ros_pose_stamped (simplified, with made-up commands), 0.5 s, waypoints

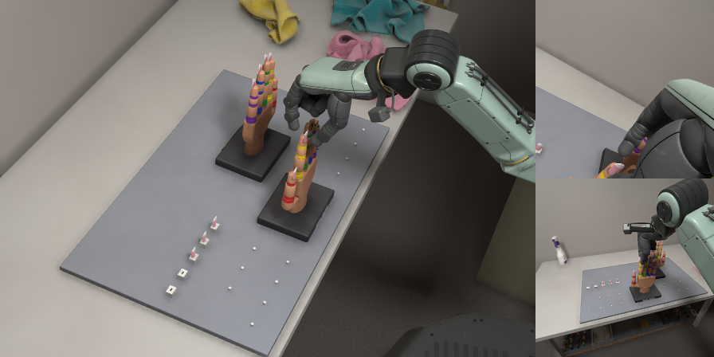R 523 11 225, 18 -4 -98, 88 -44 18, 11, tips 19 35 149, 20 79 150, 8 52 86, -14 48 76. Base. Camera 523 1120 1154, 3 -73 -69, -98 -14 10
pose: {position: {x: 0.5233, y: 0.0108, z: 0.2254}, orientation: {x: 0.845, y: 0.527, z: 0.066, w: 0.063}}
gripper: {position: 0.0115}
thumb: {thumb_x: 0.0191, thumb_y: 0.0345, thumb_z: 0.1489}
index: {index_x: 0.0204, index_y: 0.0786, index_z: 0.1498}
middle: {middle_x: 0.0082, middle_y: 0.0516, middle_z: 0.0857}
ring: {ring_x: -0.0136, ring_y: 0.0481, ring_z: 0.0757}
base: {forward: 0.0000, left: 0.0000, turn_left: 0.000}

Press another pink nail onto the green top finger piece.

pose: {position: {x: 0.5375, y: 0.0271, z: 0.2471}, orientation: {x: 0.844, y: 0.529, z: 0.064, w: 0.064}}
gripper: {position: 0.0053}
thumb: {thumb_x: 0.0191, thumb_y: 0.0381, thumb_z: 0.1489}
index: {index_x: 0.0207, index_y: 0.0736, index_z: 0.1500}
middle: {middle_x: 0.0082, middle_y: 0.0517, middle_z: 0.0885}
ring: {ring_x: -0.0136, ring_y: 0.0481, ring_z: 0.0797}
base: {forward: -0.0002, left: 0.0000, turn_left: 0.000}
